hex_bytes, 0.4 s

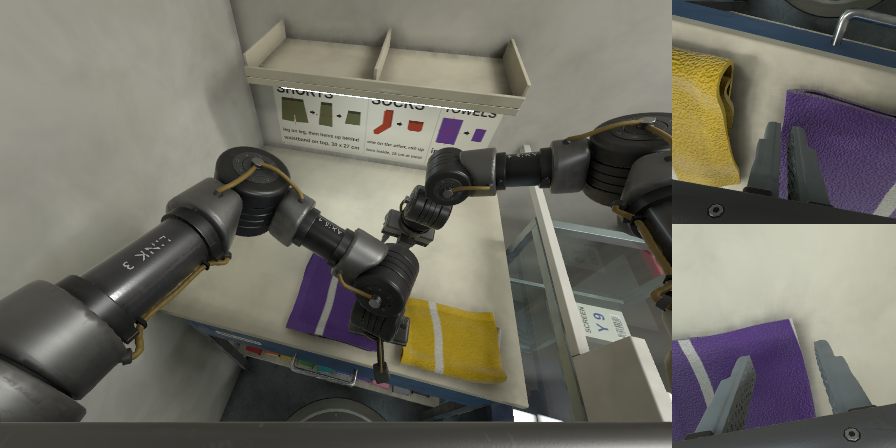R 158 611 426, -11 95 28, 95 18 -26, 50. L 96 647 198, 14 98 13, -96 10 26, 8. Base. Head 0 52. Camera 831, 0 78 62, 100 0 0

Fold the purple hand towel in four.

8008008008008008008B97E17F2779800800800EB6800800800800800
